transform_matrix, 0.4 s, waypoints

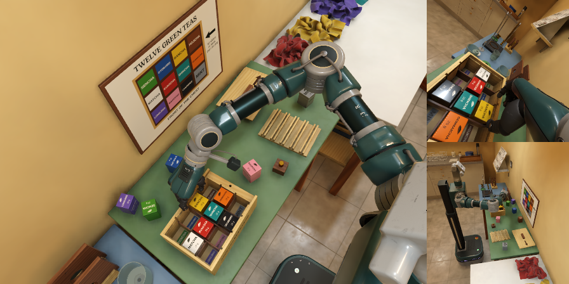R 495 16 112, 1 0 -100, 5 100 0, 36, tips 15 12 124, 15 82 126, 6 43 74, -10 40 65, -22 40 59. Base. Camera 220 189 887, 36 -39 -85, -82 -57 -9
matrix: -0.999 0.049 0.013 0.495 0.049 0.999 -0.001 0.016 -0.013 0.000 -1.000 0.112; gripper: 0.036; thumb: 0.015 0.012 0.124; index: 0.015 0.082 0.126; middle: 0.006 0.043 0.074; ring: -0.010 0.040 0.065; little: -0.022 0.040 0.059
base: 0.000 0.000 0.000

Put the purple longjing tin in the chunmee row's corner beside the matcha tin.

matrix: -0.824 0.563 0.062 0.585 0.552 0.823 -0.133 0.072 -0.126 -0.075 -0.989 0.111
